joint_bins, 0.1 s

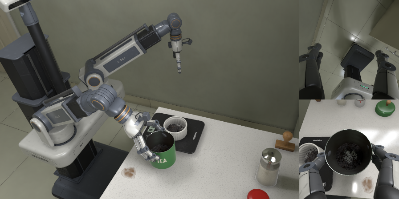R joints 10 123 73 10 -82 77, 622 -222 111, 66 7 -75, 10 -100 0, 89, tips 0 -54 146, 12 51 147, -12 51 147. L joints 35 114 74 0 -114 83, 421 429 -16, 0 0 -100, 47 -88 0, 126, tips 0 75 145, 12 -74 147, -12 -74 147. Torso joints 429. Camera 945 -734 827, -41 64 -65, 89 44 -13

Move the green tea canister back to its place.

122 125 139 124 132 133 150 128 128 128 128 128 128 128 128 128 128 128 128 128 128 128 255 128 128 128 128 128 128 128 128 128 128
